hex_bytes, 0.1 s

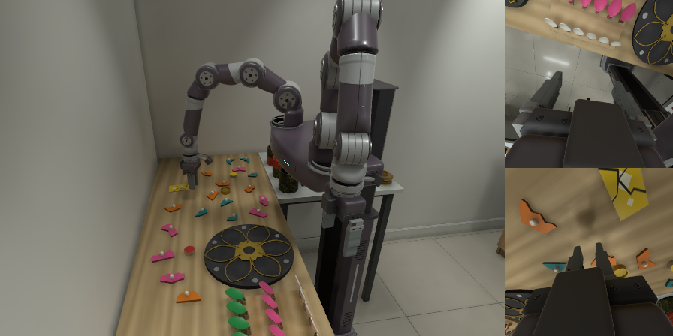R -263 703 1233, 0 100 0, 17 0 99, 26. L 201 477 593, 0 100 0, -25 0 97, 94. Base. Camera 1574, 0 45 89, 100 0 0

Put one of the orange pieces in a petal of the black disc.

7CD819812800800800B9B800800800800800800000800800800
